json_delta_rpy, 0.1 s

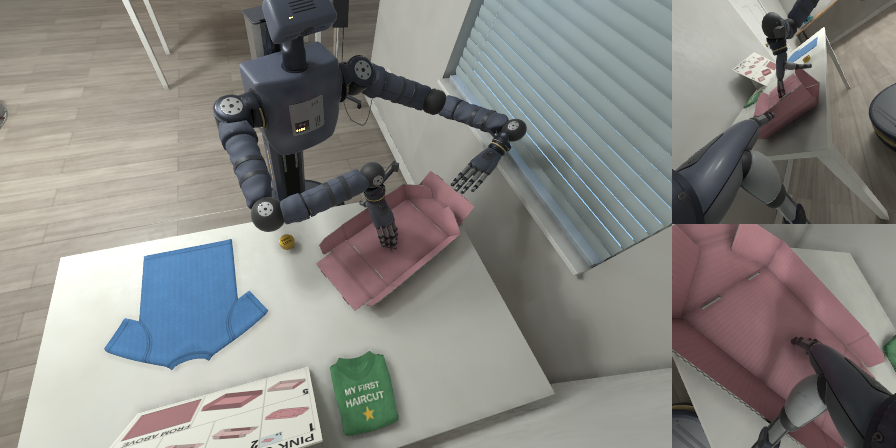R 482 49 802, -29 -6 -96, 94 19 -29, 96, tips 21 -31 114, 26 134 107, -2 153 102, -15 135 107, -37 121 88. L 529 411 846, 4 -26 -97, -16 95 -26, 96, tips 16 31 114, 25 -138 103, 4 -144 111, -17 -139 104, -37 -122 87. Base. Camera 856 -404 1677, -42 32 -85, 54 84 5

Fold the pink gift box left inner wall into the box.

{"right": {"index": {"index_x": -1.6, "index_y": -0.8, "index_z": 1.0}, "middle": {"middle_x": 2.6, "middle_y": -0.1, "middle_z": 0.8}, "ring": {"ring_x": -1.3, "ring_y": -0.8, "ring_z": 0.4}}}
